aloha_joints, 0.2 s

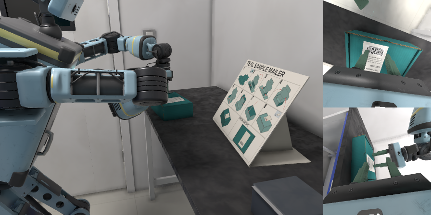R joints 115 5 -116 115 157 62 -157, 446 180 954, 62 79 -5, 2 4 100, 50. L joints 134 43 -109 95 -79 81 55, 545 243 931, 1 -1 -100, -10 100 -1, 47. Torso joints 387. Base. Camera 302 -916 1235, 18 94 -30, 98 -21 -5
[2.343, 0.751, -1.896, 1.665, -1.385, 1.407, 0.963, 0.43, 2.010, 0.089, -2.017, 1.998, 2.733, 1.087, -2.742, 0.46, 0.387, 0.000, 0.000, 0.000]

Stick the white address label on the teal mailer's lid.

[2.375, 0.788, -1.873, 1.614, -1.358, 1.469, 0.862, 0.73, 2.009, 0.089, -2.018, 1.997, 2.733, 1.086, -2.741, 0.46, 0.387, 0.000, 0.000, 0.000]
